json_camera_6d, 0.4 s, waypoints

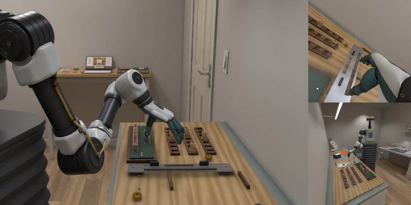R 28 122 1149, 0 97 26, 100 1 -5, 95, tips 15 -8 124, 21 101 126, 4 103 125, -13 104 121, -28 101 104. Base. Camera 546, 1 -97 -26
{"arm": {"position": [0.028, 0.122, 1.149], "rotation": [0.048, -0.259, 0.965, 0.999, 0.013, -0.046], "gripper": 0.095, "thumb": [0.015, -0.008, 0.124], "index": [0.021, 0.101, 0.126], "middle": [0.004, 0.103, 0.125], "ring": [-0.013, 0.104, 0.121], "little": [-0.028, 0.101, 0.104]}, "base": [0.000, 0.000, 0.000]}

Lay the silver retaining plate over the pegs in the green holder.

{"arm": {"position": [0.060, 0.121, 1.176], "rotation": [-0.353, -0.218, 0.910, 0.932, -0.001, 0.361], "gripper": 0.050, "thumb": [0.015, 0.018, 0.124], "index": [0.021, 0.079, 0.125], "middle": [0.004, 0.082, 0.125], "ring": [-0.013, 0.081, 0.121], "little": [-0.028, 0.081, 0.109]}, "base": [0.000, 0.000, 0.000]}
